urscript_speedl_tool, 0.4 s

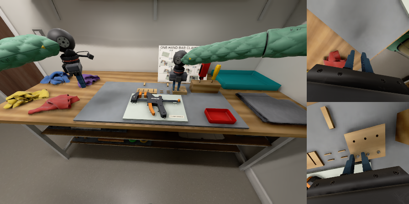R 161 387 627, 0 100 1, 100 0 -6, 21. L -386 280 499, 0 100 0, 45 0 -89, 21. Base. Head 3 38. Camera 435, 0 63 78, 100 0 0

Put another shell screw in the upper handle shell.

speedl(in_tool([0.001, 0.000, -0.001, 0.00, -0.02, 0.00]), a=5) # right
rq_move(255) # right
speedl(in_tool([-0.001, 0.001, 0.000, 0.00, 0.00, 0.00]), a=5) # left
rq_move(207) # left
set_base([0.000, 0.000, 0.000])
set_head([0.00, 0.00])
